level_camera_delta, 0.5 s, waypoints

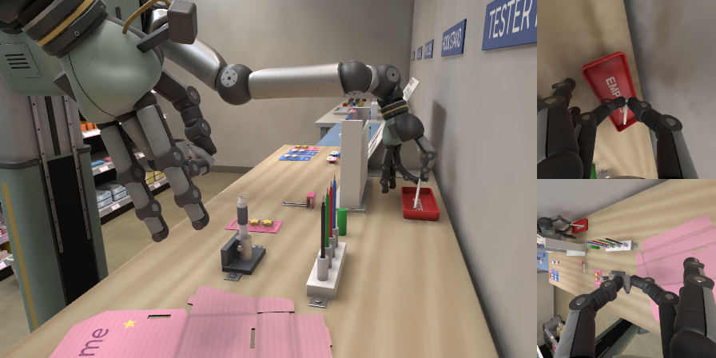R -72 82 388, 51 76 41, -13 54 -83, 6, tips 0 -12 144, 23 85 143, 0 12 146, -23 87 141. L 336 249 861, 32 91 -28, 72 -42 -55, 0, tips 0 10 144, 23 -78 145, 0 -8 146, -23 -78 145. Camera 1134, -1 27 96, 100 3 0

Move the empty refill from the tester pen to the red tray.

R500500500500500500494t500520490i500500500m500472484r500500500 L500516500500500500499t500490496i500500500m500515493r500500500
